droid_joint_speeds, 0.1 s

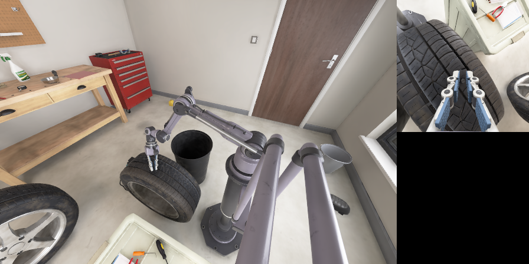R joints 2 73 146 24 103 32, 508 77 683, -21 41 -89, 54 80 24, 13. Camera 37 403 1396, 33 -69 -64, -90 -43 0

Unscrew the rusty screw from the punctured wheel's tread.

[0.08, -0.11, 0.28, 0.18, -0.29, 0.51, 0.88]
